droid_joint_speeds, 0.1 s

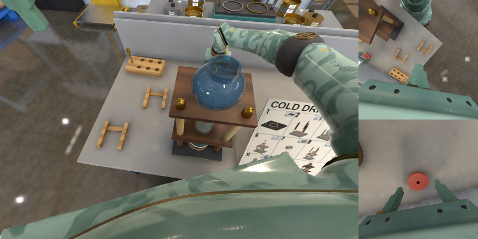R joints 84 27 -99 43 -117 70 -151, 664 -329 764, 18 -10 -98, 47 88 0, 80. L joints 133 34 -89 102 -105 129 27, 422 136 1182, 0 0 -100, -3 100 0, 0. Torso joints 280. Base. Camera 152 -16 1296, 45 -11 -89, -24 -97 0

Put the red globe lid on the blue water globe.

[-0.12, -0.12, 0.03, -0.22, 0.04, -0.11, -0.05, 0.27, 0.00, 0.00, 0.00, -0.01, 0.00, 0.00, -0.01, 1.00, 0.000, 0.000, 0.000, 0.00]
